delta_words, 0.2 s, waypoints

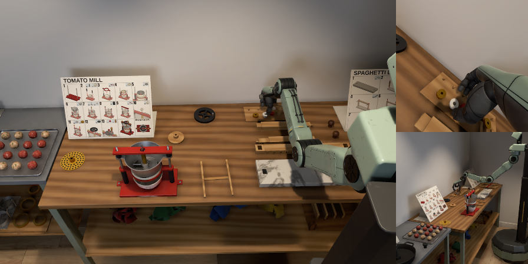R 329 1080 1220, 0 100 0, -11 0 99, 46, tips 19 23 149, 30 88 150, 8 89 150, -14 48 80. Base. Camera 1948, -1 72 70, 100 2 0

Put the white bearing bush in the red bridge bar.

R down 15 close 1t500500500i500499500m500501500r500500501
